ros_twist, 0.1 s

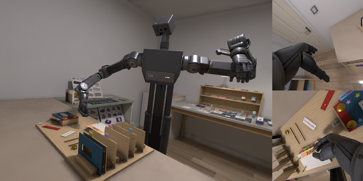R 336 -401 117, 29 89 -35, 19 -41 -89, 8, tips 13 29 104, 20 49 105, 6 50 105, -8 34 53, -18 33 49. L 395 360 419, 0 0 -100, -100 0 0, 81, tips 13 10 103, 18 -89 104, 3 -90 105, -11 -90 102, -24 -88 86. Base. Camera 1102 124 400, -96 -27 -12, -28 95 10

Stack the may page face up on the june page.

right_twist: {linear: {x: 0.073, y: 0.046, z: 0.040}, angular: {x: -0.23, y: -0.97, z: 0.17}}
right_gripper: {position: 0.007}
right_thumb: {thumb_x: 0.000, thumb_y: 0.000, thumb_z: 0.000}
right_index: {index_x: 0.000, index_y: 0.000, index_z: 0.000}
right_middle: {middle_x: 0.000, middle_y: 0.000, middle_z: 0.000}
right_ring: {ring_x: 0.000, ring_y: 0.000, ring_z: 0.000}
right_little: {little_x: 0.000, little_y: 0.000, little_z: 0.000}
left_twist: {linear: {x: 0.000, y: 0.000, z: 0.000}, angular: {x: 0.00, y: 0.00, z: 0.00}}
left_gripper: {position: 0.081}
left_thumb: {thumb_x: 0.000, thumb_y: 0.000, thumb_z: 0.000}
left_index: {index_x: 0.000, index_y: 0.000, index_z: 0.000}
left_middle: {middle_x: 0.000, middle_y: 0.000, middle_z: 0.000}
left_ring: {ring_x: 0.000, ring_y: 0.000, ring_z: 0.000}
left_little: {little_x: 0.000, little_y: 0.000, little_z: 0.000}
cmd_vel: {linear: {x: 0.000, y: 0.000}, angular: {z: 0.00}}
